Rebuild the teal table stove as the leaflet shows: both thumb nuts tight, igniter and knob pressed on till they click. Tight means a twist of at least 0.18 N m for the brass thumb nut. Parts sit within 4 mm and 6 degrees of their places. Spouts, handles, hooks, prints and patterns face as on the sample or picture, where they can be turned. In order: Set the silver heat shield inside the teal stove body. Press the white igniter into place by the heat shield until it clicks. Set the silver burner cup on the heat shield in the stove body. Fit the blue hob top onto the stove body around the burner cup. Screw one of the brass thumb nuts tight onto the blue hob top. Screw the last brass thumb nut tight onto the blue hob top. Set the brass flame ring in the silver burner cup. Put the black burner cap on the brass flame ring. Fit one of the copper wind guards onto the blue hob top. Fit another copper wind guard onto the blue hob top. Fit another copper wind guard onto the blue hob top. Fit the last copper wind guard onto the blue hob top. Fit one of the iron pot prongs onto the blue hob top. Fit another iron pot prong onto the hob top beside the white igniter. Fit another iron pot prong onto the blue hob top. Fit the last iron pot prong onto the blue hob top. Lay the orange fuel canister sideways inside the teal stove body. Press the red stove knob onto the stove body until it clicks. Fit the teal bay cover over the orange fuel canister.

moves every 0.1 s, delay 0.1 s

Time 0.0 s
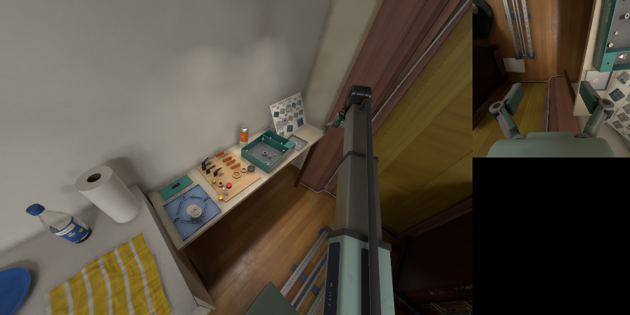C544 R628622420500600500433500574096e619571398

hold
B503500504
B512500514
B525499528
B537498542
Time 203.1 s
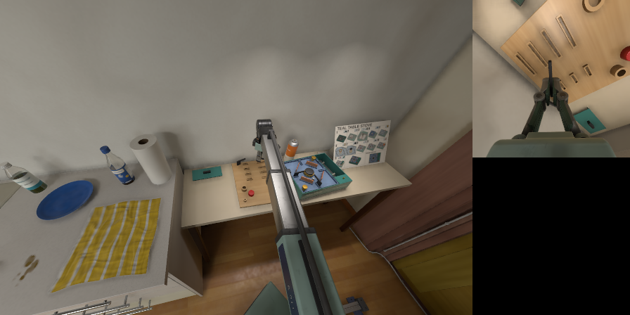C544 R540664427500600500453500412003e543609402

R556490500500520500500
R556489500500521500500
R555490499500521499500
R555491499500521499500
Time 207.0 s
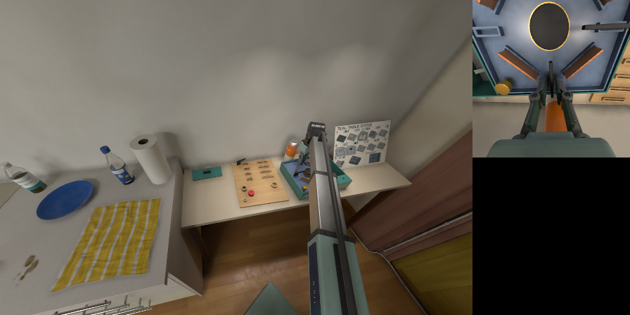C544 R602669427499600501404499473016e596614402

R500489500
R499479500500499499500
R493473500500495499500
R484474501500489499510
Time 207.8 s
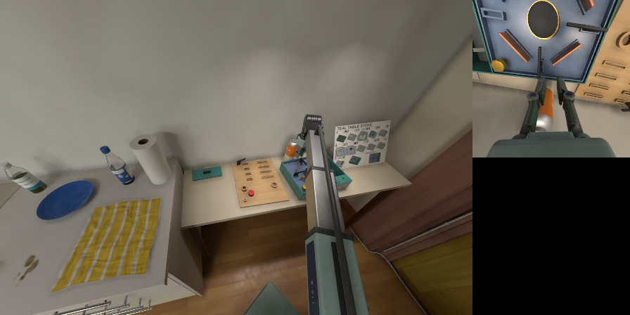C543 R590658427502600502414502449026e581604402

R438503504503467497500
R437506504503467497500
R437507504503466498500
R438508505504466498500
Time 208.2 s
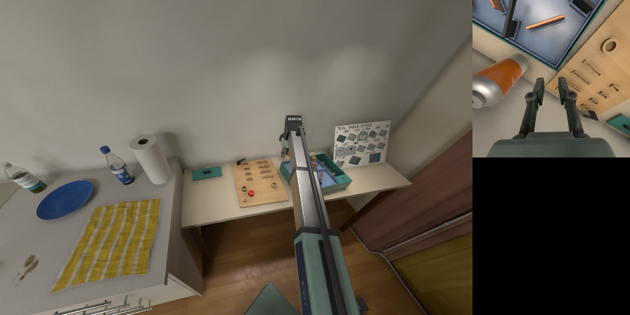C543 R567659429504600507442508419026e560605400

R438509505504467498500
R438509504504468499500
R437509505504467499500
R437510505504467500500
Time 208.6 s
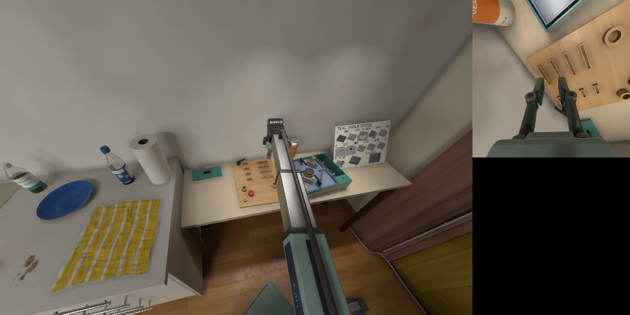C544 R545662431503599513479513403026e541608398

R437510505505466500500
R438511504505466501500
R440511504504467502500
R443512504504470502500
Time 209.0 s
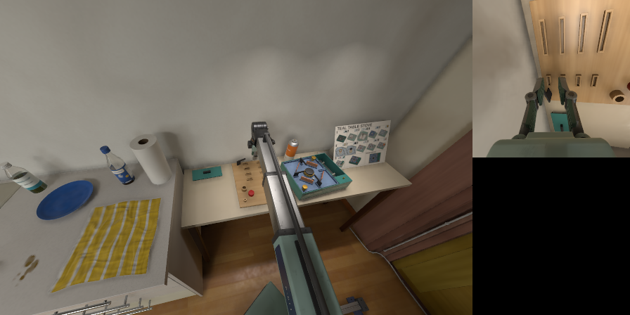C543 R522666432496598518521519404026e525612397

R455512504503477501500
R469511504503485501500
R484507503
hold
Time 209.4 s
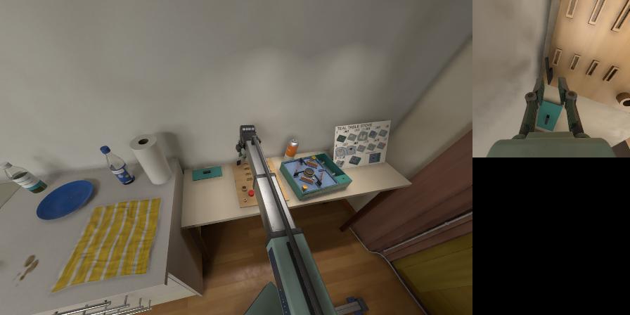C544 R507670434490597520545522414026e517616398

R498501500
R500500500500500500500
R500500500
hold
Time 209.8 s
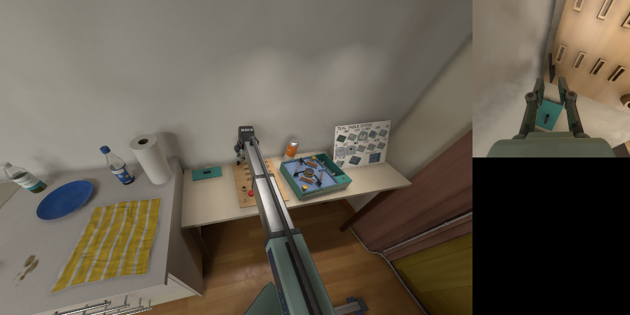C544 R506671434489597520546523414026e516616398

hold
R499512502499500500500
R498523504
R497530506499500499500
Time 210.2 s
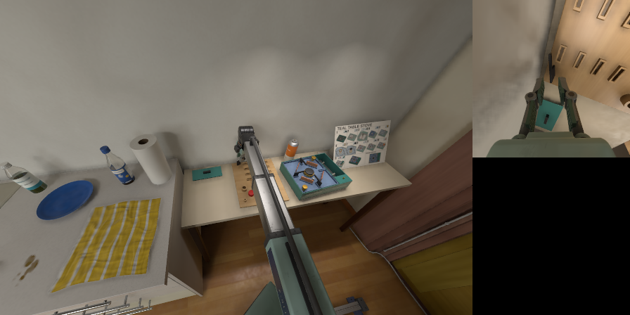C543 R506673435489597520546522414026e516619399

R497528506
R498518504
R499509502
hold
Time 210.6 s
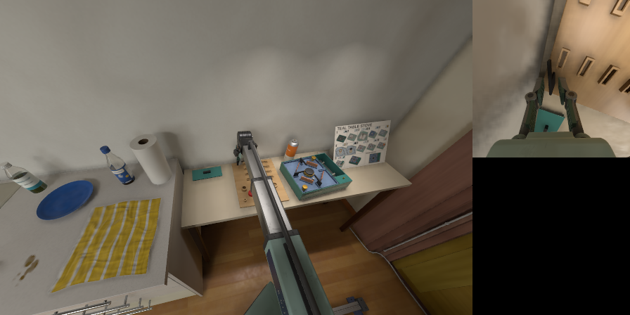C544 R505682436490598519546521414026e515626401

hold
R500500500500500500474
hold
hold
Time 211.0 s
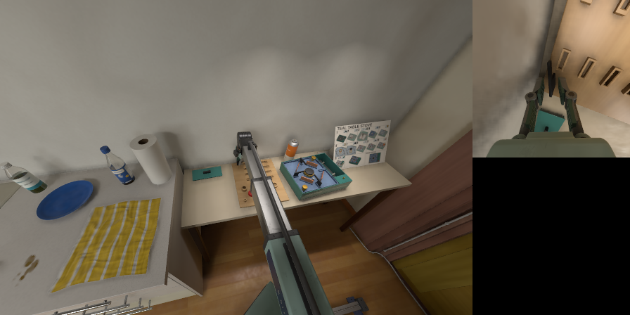C543 R505682436490598519546521414024e515626401

hold
hold
hold
hold
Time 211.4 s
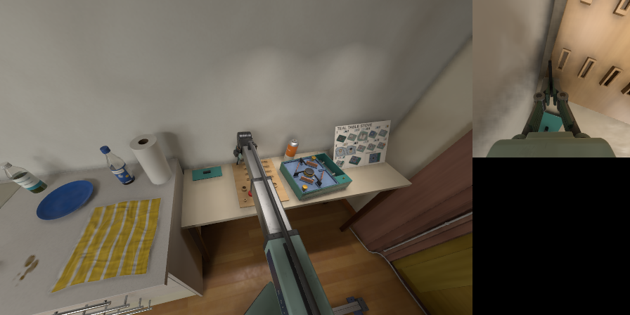C544 R505682436490598519546522414003e515626401

hold
R504490499500505500500
R510479498499512500500
R526470495498524500500
R542469492498535499500
R555473489498543499500
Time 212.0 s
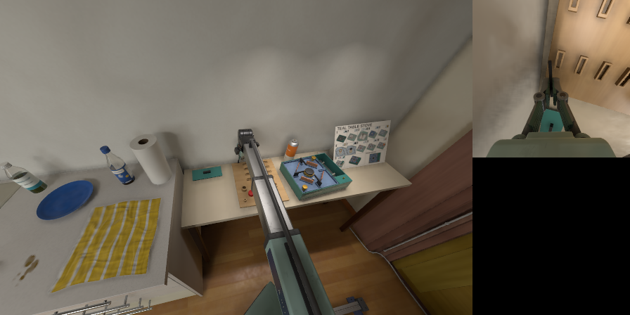C544 R511674435494598519529520406003e519618399

R561476488498546500500
R563481487497547500500
R564483488497548500500
R564484487497548501500
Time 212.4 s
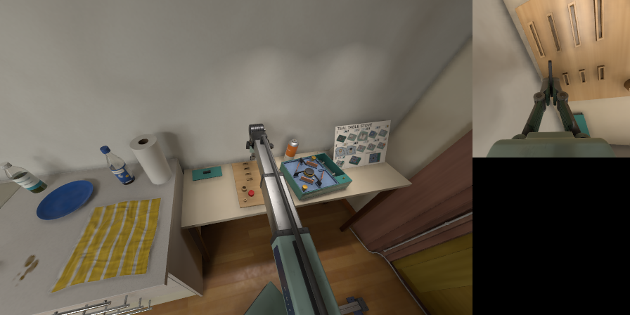C544 R532666431504599517474517405003e534611397

R563485487497548501500
R564486487497547502500
R564486488497547502500
R563486487498547502500
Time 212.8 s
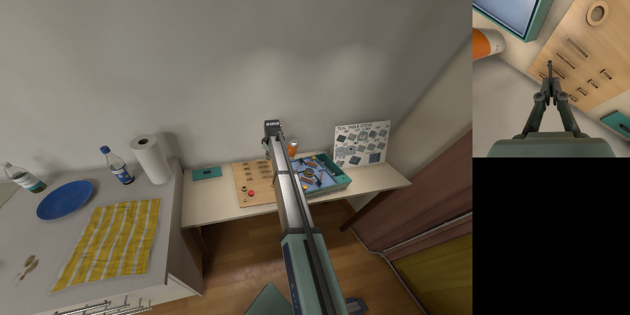C544 R555661426510599509425513435003e552606397

R563486487499548502500
R562486487499547503500
R563487488499547503500
R563487488500547503500
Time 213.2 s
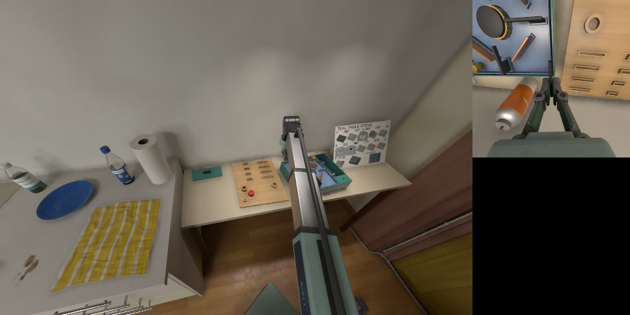C544 R578656422509600501401509488003e572601397

R564488487501547503500
R564489487501547502500
R564493487501547502500
R564499488501547502500
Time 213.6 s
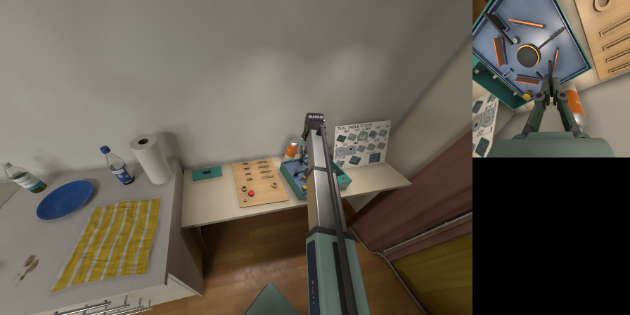C543 R601652417505600498411505545003e595598395

R563506487502547502500
R556518489503545502500
R546529491502542502500
R530533494501532501500
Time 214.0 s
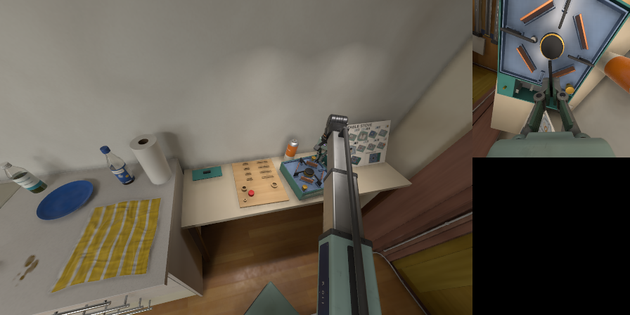C543 R622655413500600498449501586003e615602391

R516530497501522500500
R505519499
R501509500
R500502500500501500500
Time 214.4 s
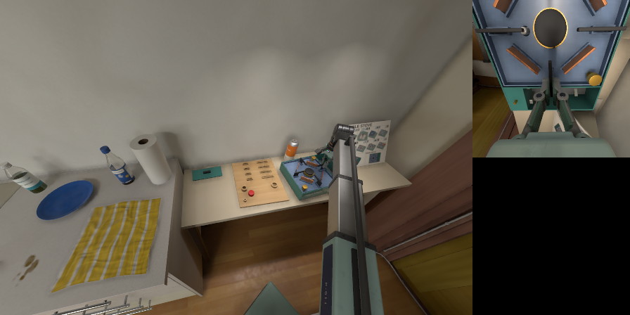C544 R628665412500600500472500596003e619609389

hold
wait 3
R500501500
R499502500
R499504500500500499500
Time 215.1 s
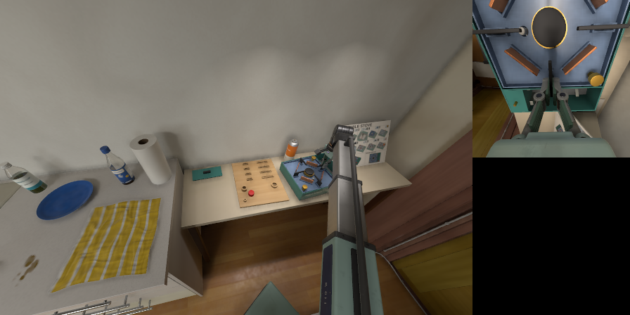C544 R628665412499600499473500596003e619610389

R499504500
R500505499
R500506500
R500507500
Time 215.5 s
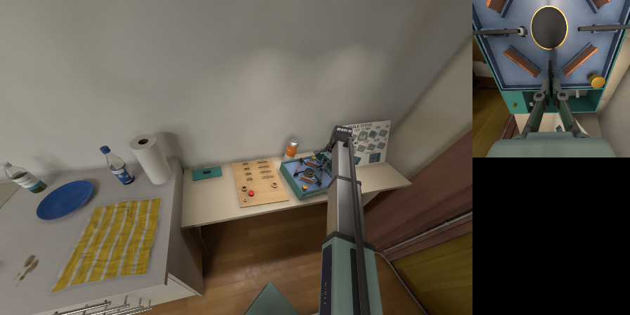C544 R628667412500600499473501596003e618612389

R500507500
R500505500
hold
hold
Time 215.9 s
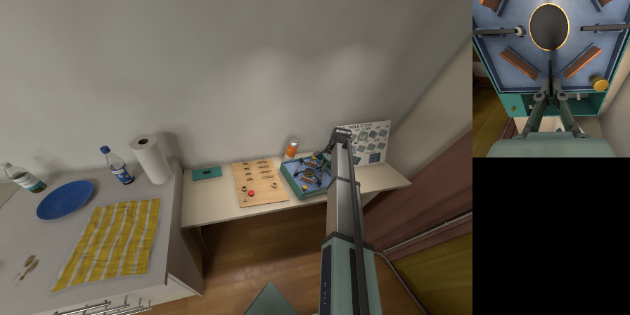C543 R628669412500600499473501596003e618613389

R500501500
hold
hold
R500501500500500500510
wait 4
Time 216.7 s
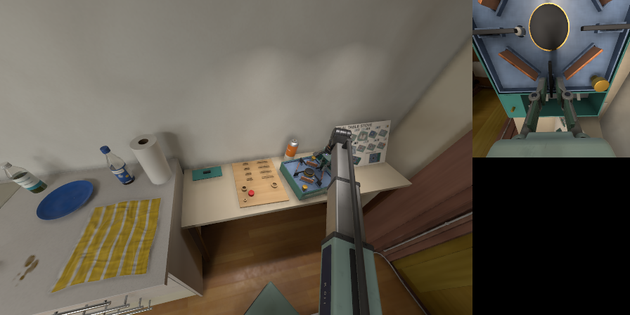C544 R628669412500600499473501596016e618613389

hold
hold
R500488500
R499476501500499500500
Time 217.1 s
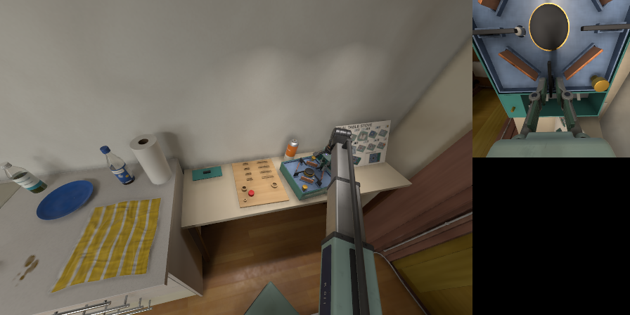C544 R628669412500600499473501596016e618613389

R495466505501495499500
R489464510501489497540
R479467518501484496540
R471471524502481495540
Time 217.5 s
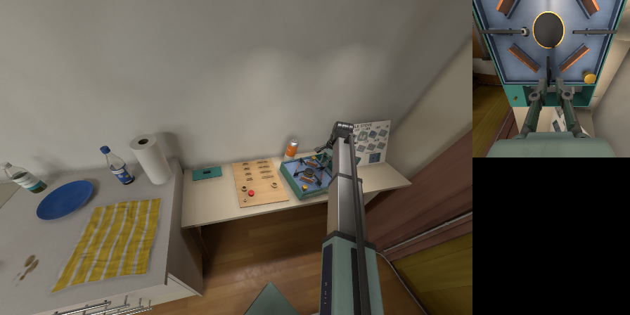C543 R625657414502600501465500594016e614602392

R466477529503479495540
R463481531503478495540
R462484532503478496519
R462486533503479496500
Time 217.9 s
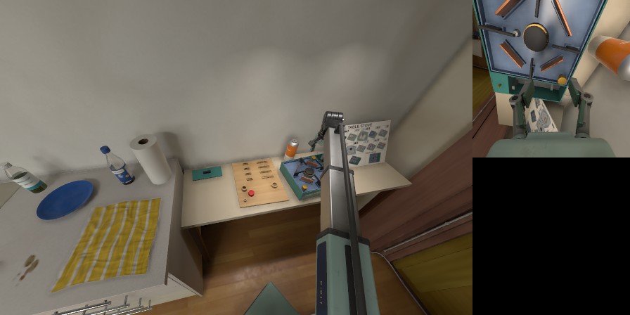C543 R613649424508600505442501582078e600595399

R461487534504479496500
R461487534504479496500
R462489533505480497500
R464492531505481498500
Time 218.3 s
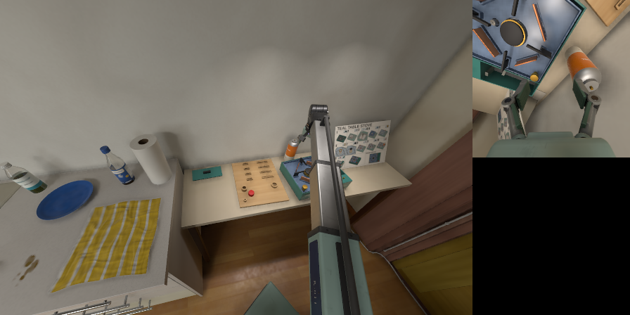C544 R599644436511599512423501564077e587591407

R471497525504486498500
R479502519502490499500
R489503511
hold
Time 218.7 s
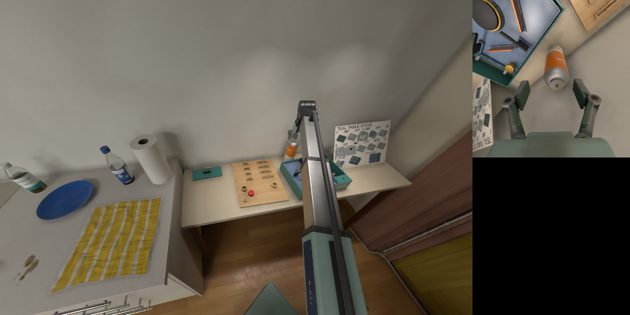C543 R590643445510598517413500550077e580591411

hold
R500500500
hold
hold
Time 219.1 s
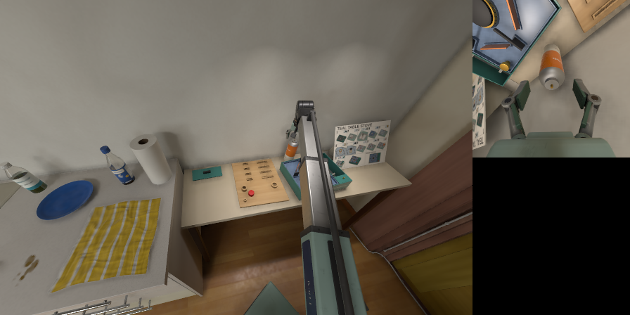C544 R589643446510598518413500549077e579592411

hold
hold
R501511502501496499500
R502521504501493499500
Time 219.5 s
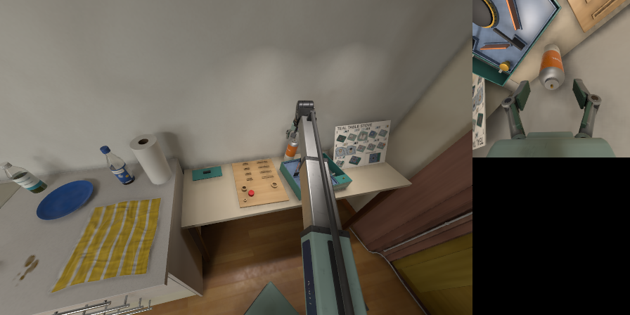C543 R589644446510598518413500549077e579592411

R503532505501493500500
R504534506
R503533505500498500500
R502528506500499500500
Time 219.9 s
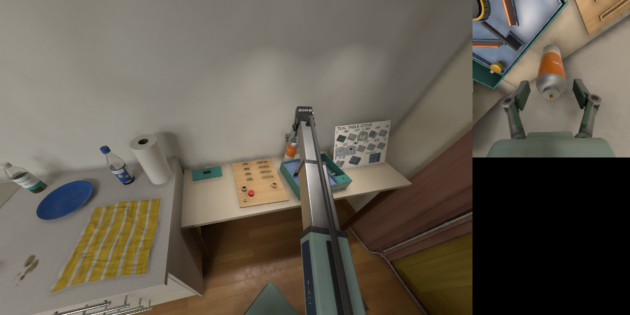C543 R590654448509598519410500543077e581603412

R501518503
hold
hold
hold
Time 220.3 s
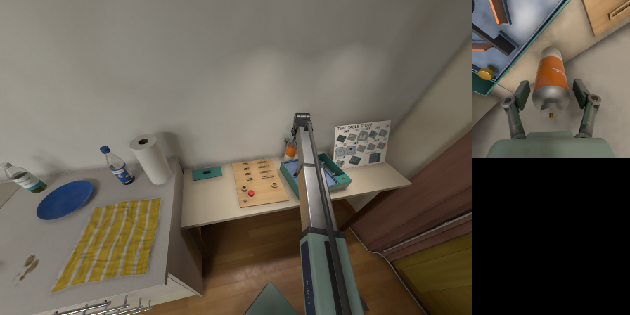C544 R591660449509598519409500542077e581607413

R500500500500500500460
R500500501500500500460
R500500500500500500460
R500500500500500500460
R500500500500500500460
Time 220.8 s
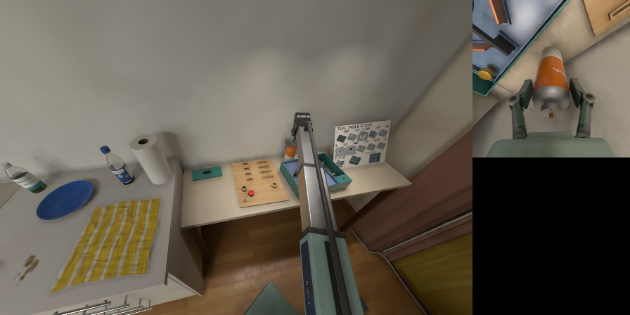C543 R591660449509598519409500542061e581607413

R500500500500500500490
R500500500500500500490
R500500500500500500490
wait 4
R500490500499505501500
R501481499496511502500
R502472498493522505500
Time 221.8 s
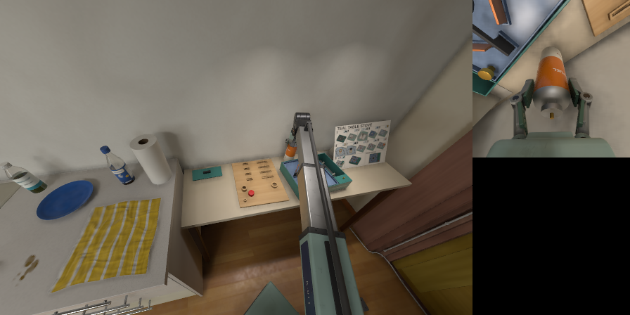C544 R591659449509598518411499545061e581604414

R502469497490532507500
R504468497489539510500
R506467496490542511500
R510469493491543513500
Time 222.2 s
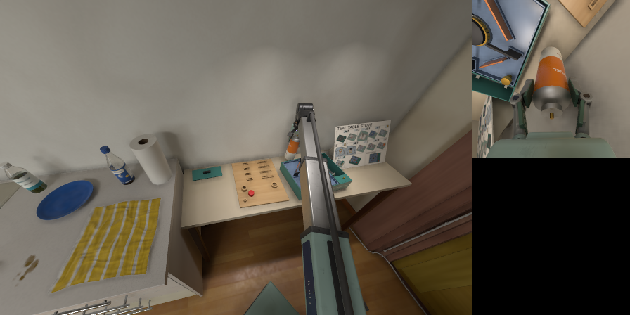C544 R592648448504600504435499576061e586593422

R512470490493544514500
R516474488495543515500
R519478487497543516500
R523483486499543517500
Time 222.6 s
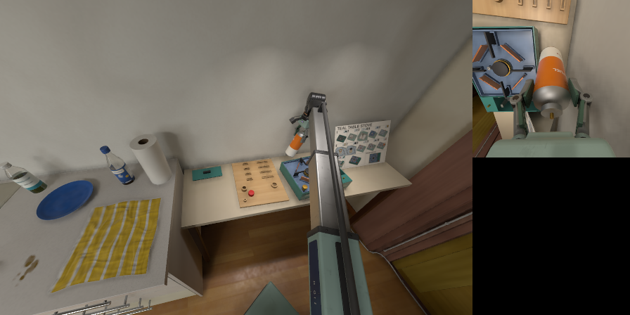C544 R596638444486599499483499599061e600585420

R525487485501543517500
R526492485503542516500
R526495485505542515500
R527499485507543514500
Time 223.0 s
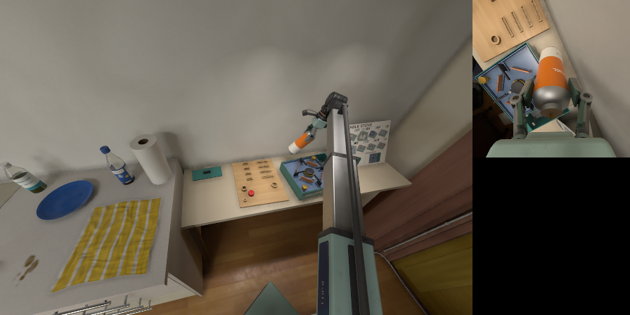C544 R605634439468594513536499593061e616585407

R528501484509543513500
R529504485511543512500
R530505485513541510500
R533507483513539508500
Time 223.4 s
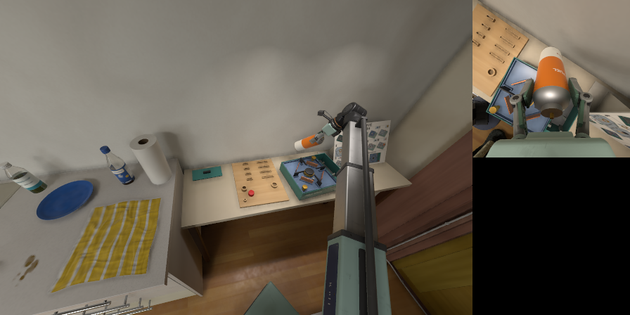C544 R615634434468586541578500562061e624591386

R536509480512535506500
R542513475508524504500
R547517471
R550521470
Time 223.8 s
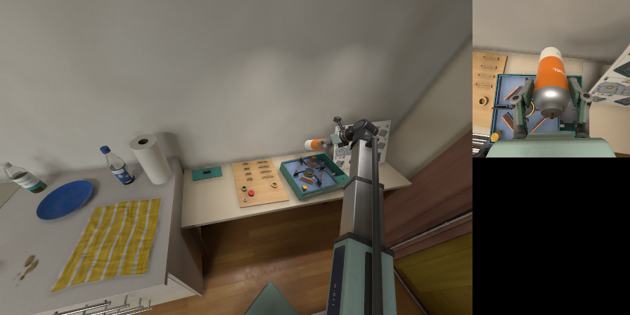C544 R629638426482577561596500528061e629599368

R547524471
R535525478
R522523487
R510515494
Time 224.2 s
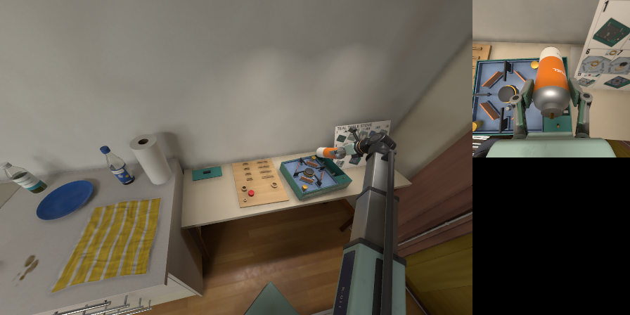C544 R644647417482577562596501527061e641606361

hold
hold
hold
hold
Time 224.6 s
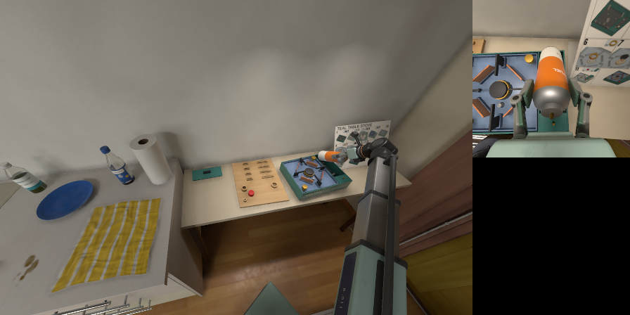C544 R645650416482577561596500527061e642608361

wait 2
R501505498503500500500
R502510496507501501500
R503517494512501503500
R503521493515500504500
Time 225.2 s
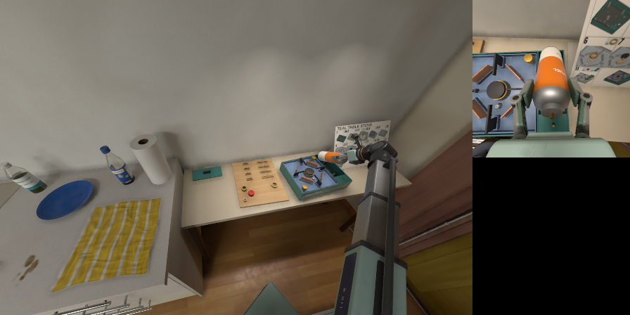C544 R646653415482572567596500527061e642613357

R502526493517500505500
R502528494518500505500
R502528494517500504500
R501525495514500504500
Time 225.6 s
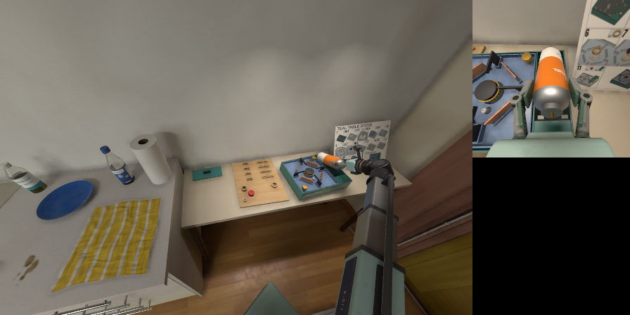C544 R647663413478555580596500527061e644630347

R500520497511500503500
R500514498507500502500
R501507499504500501500
hold
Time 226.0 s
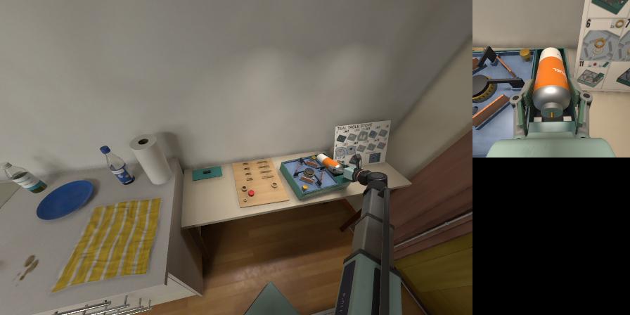C544 R647668412476546586596499527061e645640344

hold
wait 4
R499501500
R498502502
R498504502
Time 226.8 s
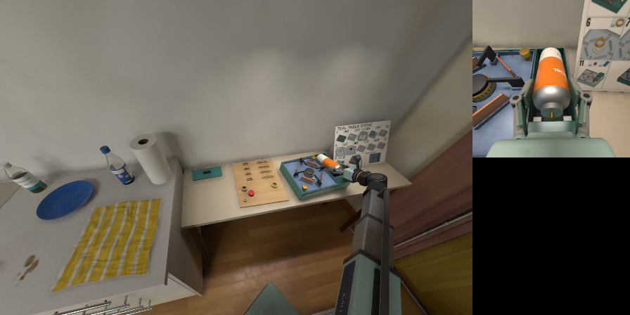C544 R647669412476546586596500527061e645640344

R499504502
R500503501
hold
hold
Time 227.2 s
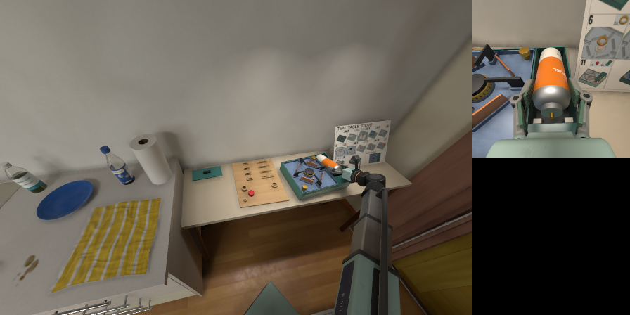C544 R646670413476546586596500527061e645641344

hold
R500500500500500500510
R500500500500500500505
hold
hold
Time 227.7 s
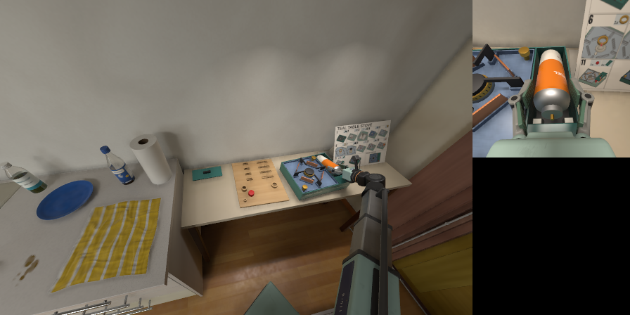C543 R646670413476546586596500527067e645641345

hold
hold
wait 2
R497489499499495499500
R492477498497489498484
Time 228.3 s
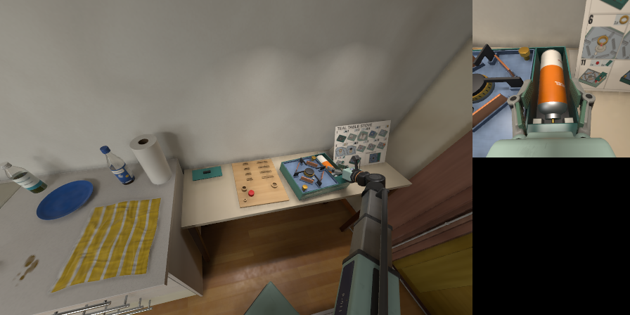C544 R646669413475546585596499528066e645640345

R478469494494478497500
R462468490490468495500
R448475485488461493500
R439482482487458491500
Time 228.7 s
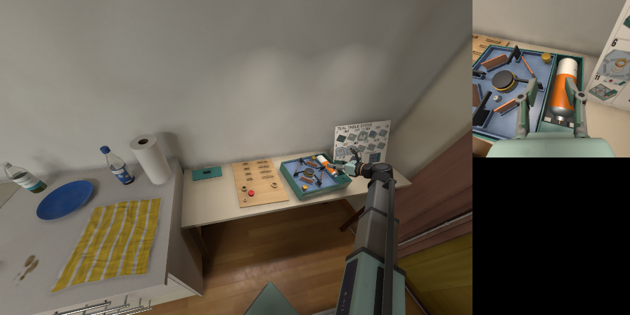C543 R635659410452556568581498559050e647626351

R435490481488456489500
R433495481490455488500
R433500481492455487500
R433502480494455486500
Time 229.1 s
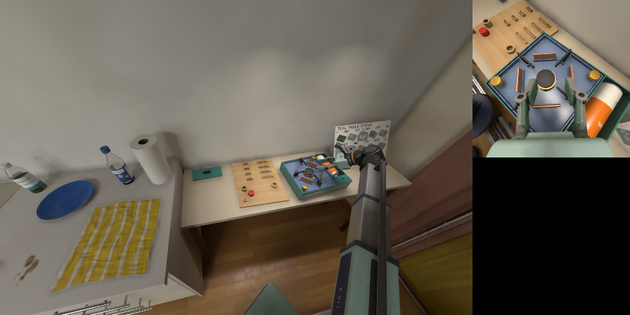C544 R612656403435571528539499592050e635617365

R434504480496455485500
R435504481498455484500
R436504481501455484500
R436504482503456485500
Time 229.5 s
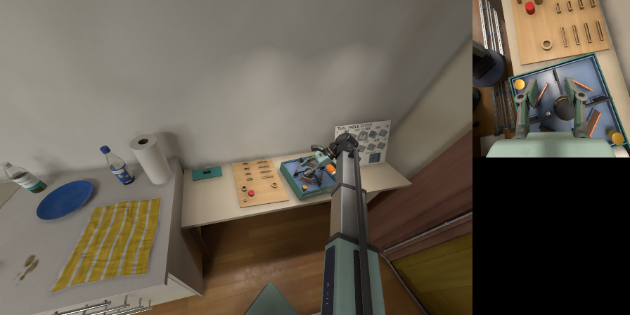C544 R588657396445583492485499599050e610612377

R436504482505456486500
R437504483506456486500
R438504483508456487500
R438504484510456489500
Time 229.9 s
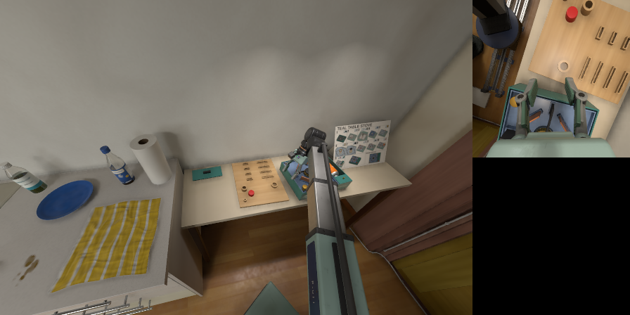C544 R566659390471592475435500576050e577609379

R437505484512456491500
R437506485512456493500
R437509485513456494500
R438513486514457496500
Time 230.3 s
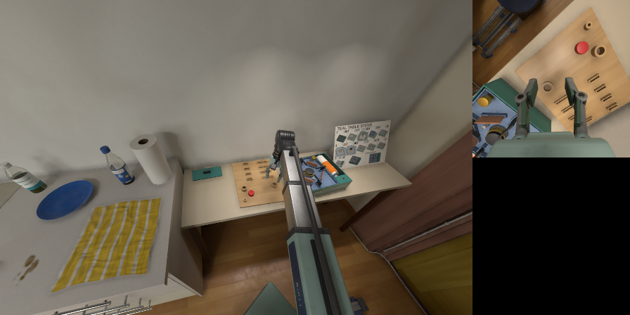C544 R543661384493598480405500531050e547608371

R441519486515457498500
R446525487515459500500
R461528490512468501500
R477526494508479501500
